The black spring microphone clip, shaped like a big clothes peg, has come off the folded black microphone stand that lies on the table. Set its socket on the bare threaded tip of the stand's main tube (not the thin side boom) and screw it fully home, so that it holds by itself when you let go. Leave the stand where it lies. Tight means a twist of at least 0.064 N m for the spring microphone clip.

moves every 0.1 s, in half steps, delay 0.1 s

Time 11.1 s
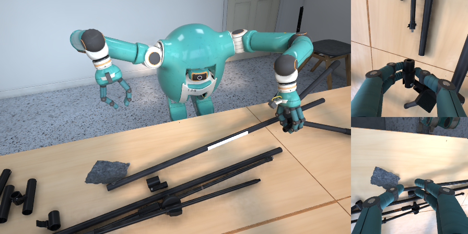C535 R444617433524597494591480537022t500480646i512519646m488519646e399580501 L601643425519596478462528588017t500517645i512484646m488482646e630591501

R488550442491480476500e491574464
R500560437490476478500e500574461
R518566434489474480500e512574449 Le496496500
R535570432489470480500e525574442
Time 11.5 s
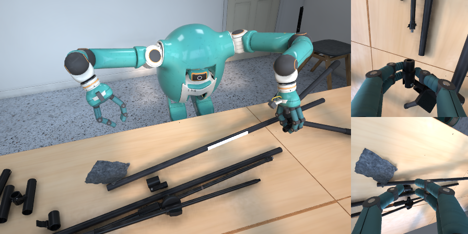C535 R444628421540591493580469552022t500480646i512519646m488519646e398593495 L601643425519596478462528588017t500517645i512484646m488482646e630591501

R556572433487464483500e539566434
R577574436485462486500e552558428
R597566438483458490500e564550431
R610558444482456494500e578536427
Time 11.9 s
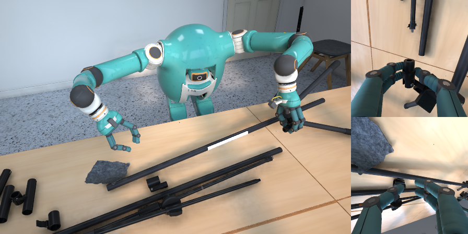C535 R459644407552585498558466575022t500480646i512519646m488519646e406608480 L601643425519596478462528588017t500517645i512484646m488482646e630590501

R620548450480454498500e587522431
R627538458477452503500e593510436
R629526467475452506500e596498443
R626514472474452508500e597486453
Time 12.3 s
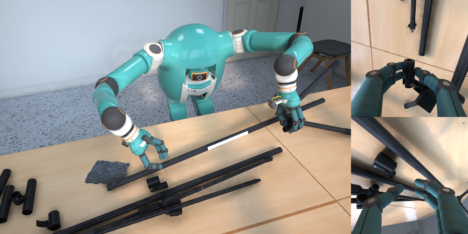C535 R486653396552586505526479594022t500480646i512519646m488519646e426614464 L601643425519596478462528588017t500517645i512484646m488482646e630590501

R620504478473452510500e597478462
R610494483474456513500e594474470
R598488488474460513500e585472478
R586482488474462513500e577468487
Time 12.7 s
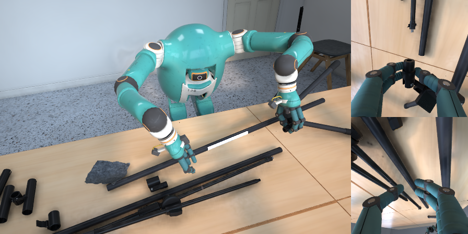C535 R511653392542591505491499600022t500480646i512519646m488519646e448609455 L601643425519596478462528588017t500517645i512484646m488482646e630590501

R575480491476466514500e573466490
R561480494481472512500e562472497
R549480496482478510500e548476498
R537482496486484508500
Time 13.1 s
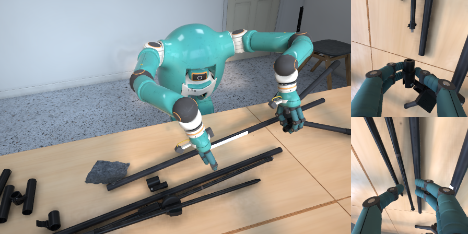C535 R527649390533595499466513593022t500480646i512519646m488519646e464602453 L601643425519596478462528588017t500517645i512484646m488482646e630590501

R524486498490488506500
R513494498
hold
R500500500500500500500
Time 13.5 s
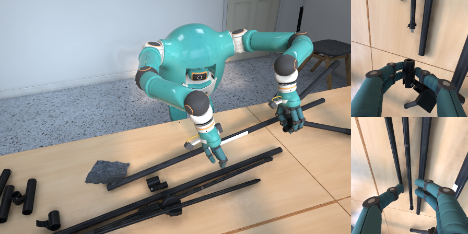C535 R531646389529595495459517590022t500480646i512519646m488519646e470600453 L601643425519596478462528588017t500517645i512484646m488482646e630590501

hold
hold
R502508501
R505518499
R511538497
